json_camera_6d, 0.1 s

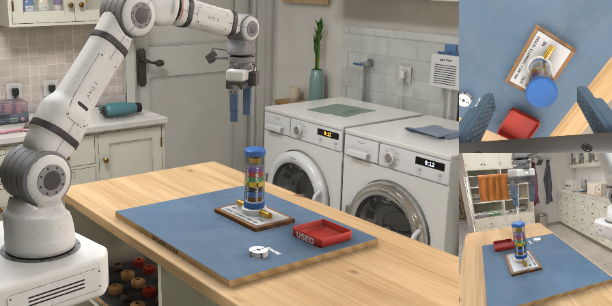R 30 -104 1916, -1 97 25, 33 -23 91, 91. Camera 683, 1 -97 -25
{"arm": {"position": [0.030, -0.104, 1.916], "rotation": [-0.942, -0.091, 0.323, 0.335, -0.229, 0.914], "gripper": 0.091}}

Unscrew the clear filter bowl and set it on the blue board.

{"arm": {"position": [0.044, -0.083, 1.919], "rotation": [-0.760, -0.168, 0.628, 0.650, -0.182, 0.737], "gripper": 0.082}}
